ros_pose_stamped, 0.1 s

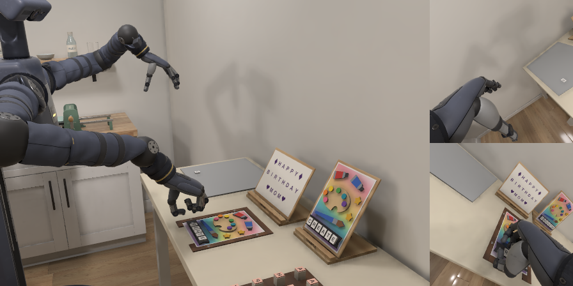R 450 -391 24, 0 0 -100, 100 2 0, 6, tips 18 32 105, 18 63 107, 7 43 72, -10 40 65, -21 39 58. L 498 168 280, 0 0 -100, -100 0 0, 96, tips 15 12 123, 21 -106 124, 4 -106 125, -13 -107 122, -28 -104 102. Camera 254 -1282 495, 28 91 -29, 95 -30 -4
right_pose: {position: {x: 0.4502, y: -0.3912, z: 0.0235}, orientation: {x: -0.700, y: -0.714, z: 0.001, w: 0.001}}
right_gripper: {position: 0.0064}
right_thumb: {thumb_x: 0.0179, thumb_y: 0.0315, thumb_z: 0.1053}
right_index: {index_x: 0.0180, index_y: 0.0628, index_z: 0.1068}
right_middle: {middle_x: 0.0066, middle_y: 0.0430, middle_z: 0.0724}
right_ring: {ring_x: -0.0096, ring_y: 0.0403, ring_z: 0.0646}
right_little: {little_x: -0.0212, little_y: 0.0392, little_z: 0.0581}
left_pose: {position: {x: 0.4976, y: 0.1678, z: 0.2803}, orientation: {x: -0.707, y: 0.707, z: 0.000, w: 0.000}}
left_gripper: {position: 0.0960}
left_thumb: {thumb_x: 0.0151, thumb_y: 0.0120, thumb_z: 0.1231}
left_index: {index_x: 0.0211, index_y: -0.1057, index_z: 0.1242}
left_middle: {middle_x: 0.0040, middle_y: -0.1062, middle_z: 0.1253}
left_ring: {ring_x: -0.0125, ring_y: -0.1069, ring_z: 0.1216}
left_little: {little_x: -0.0281, little_y: -0.1044, little_z: 0.1022}

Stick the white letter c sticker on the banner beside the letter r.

right_pose: {position: {x: 0.4662, y: -0.3425, z: 0.0280}, orientation: {x: -0.697, y: -0.717, z: 0.001, w: 0.001}}
right_gripper: {position: 0.0102}
right_thumb: {thumb_x: 0.0170, thumb_y: 0.0286, thumb_z: 0.1067}
right_index: {index_x: 0.0172, index_y: 0.0650, index_z: 0.1081}
right_middle: {middle_x: 0.0066, middle_y: 0.0432, middle_z: 0.0739}
right_ring: {ring_x: -0.0097, ring_y: 0.0405, ring_z: 0.0659}
right_little: {little_x: -0.0212, little_y: 0.0394, little_z: 0.0594}
left_pose: {position: {x: 0.4981, y: 0.1678, z: 0.2800}, orientation: {x: -0.707, y: 0.707, z: 0.000, w: 0.000}}
